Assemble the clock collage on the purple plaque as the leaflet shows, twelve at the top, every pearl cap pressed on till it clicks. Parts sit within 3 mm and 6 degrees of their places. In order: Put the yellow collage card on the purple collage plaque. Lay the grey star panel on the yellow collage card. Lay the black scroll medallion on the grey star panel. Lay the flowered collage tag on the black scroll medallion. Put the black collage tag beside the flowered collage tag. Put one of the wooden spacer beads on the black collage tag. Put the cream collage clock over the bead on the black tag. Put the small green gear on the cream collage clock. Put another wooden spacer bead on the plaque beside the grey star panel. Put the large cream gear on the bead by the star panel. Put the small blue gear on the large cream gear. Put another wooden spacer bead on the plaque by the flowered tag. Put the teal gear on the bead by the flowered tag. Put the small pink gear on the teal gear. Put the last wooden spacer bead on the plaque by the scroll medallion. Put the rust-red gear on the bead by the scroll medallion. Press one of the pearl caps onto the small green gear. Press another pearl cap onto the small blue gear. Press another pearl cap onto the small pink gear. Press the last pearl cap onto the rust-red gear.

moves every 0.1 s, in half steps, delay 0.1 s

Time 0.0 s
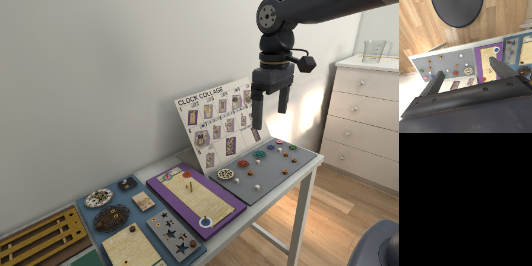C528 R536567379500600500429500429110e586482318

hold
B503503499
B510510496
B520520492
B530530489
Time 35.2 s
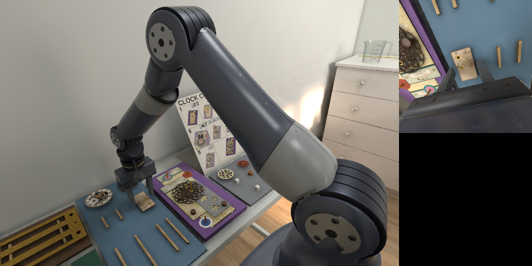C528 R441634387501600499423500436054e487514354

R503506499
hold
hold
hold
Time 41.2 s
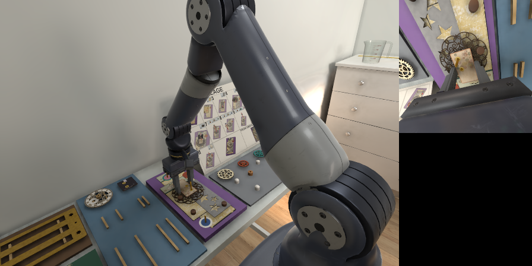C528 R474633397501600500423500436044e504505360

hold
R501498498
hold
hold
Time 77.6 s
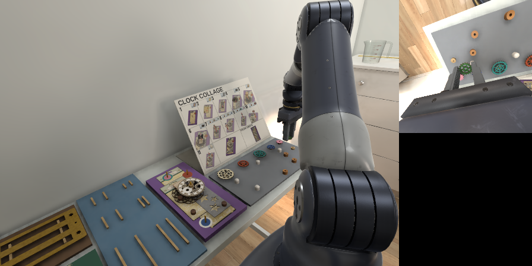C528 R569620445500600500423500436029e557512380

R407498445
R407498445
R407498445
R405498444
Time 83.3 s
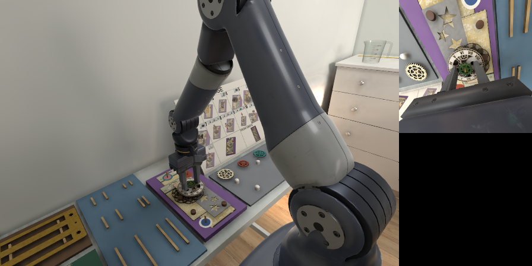C528 R480626393500600499424500436040e510499356

R516462504
R540460511
R569470516
R595494524
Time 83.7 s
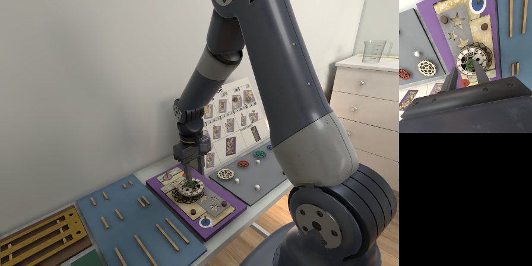C528 R491619396500600499424500435040e517494352

R608510529
R610514528
R613514528
R615514529
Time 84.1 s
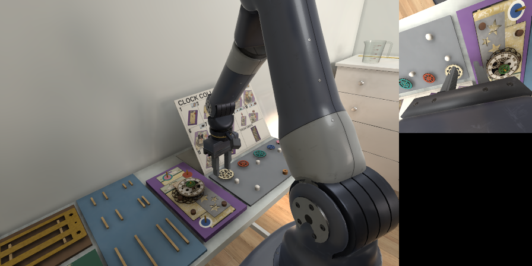C528 R512621401500600499424499436040e528494357

R615514529
R613514528
R612514529
R612516529
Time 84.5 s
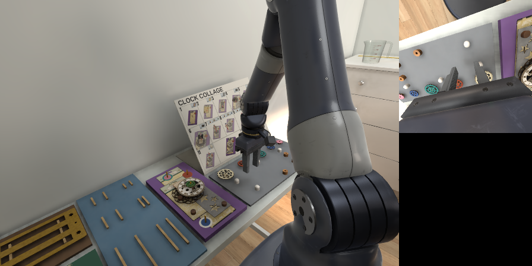C528 R540625409499600499424499436040e540496362

R610514528
R607514526
R591512522
R563508515
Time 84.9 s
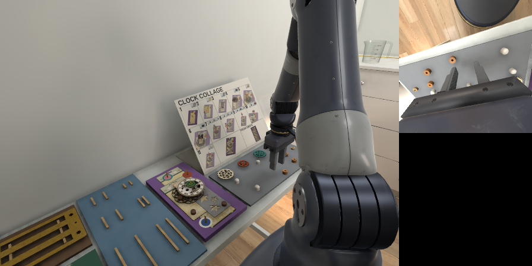C528 R559627413499600499424499436040e552500367

R534504510
R514502503
hold
hold
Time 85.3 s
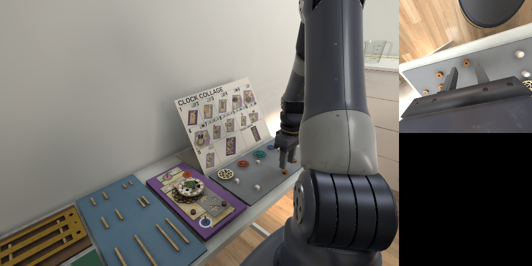C528 R564628415500600499424499436040e555501368

hold
hold
hold
R498498499
hold
R498500499
R498500499
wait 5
R499510497500502500490
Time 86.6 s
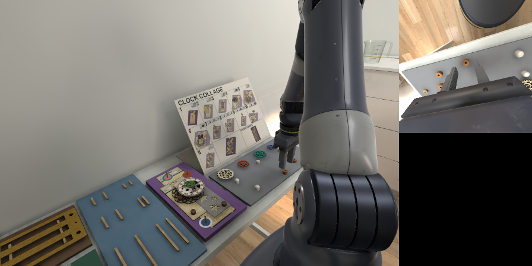C528 R563628415500600499423499436040e554501368

R500520496
R500526496
R499528497
R499522497
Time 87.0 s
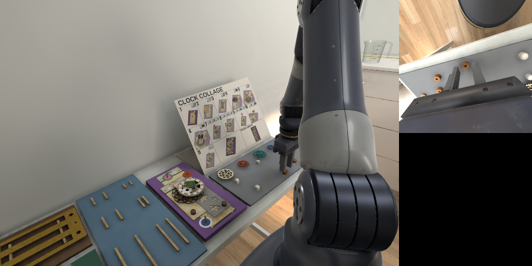C528 R563633414500600499423499436030e555503371

R498514499
R500506500
hold
R501498498
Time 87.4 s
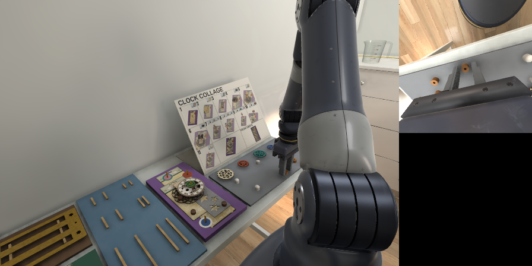C528 R563635414500600499423499436030e555505373

hold
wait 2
R500500500501500498470
hold
hold
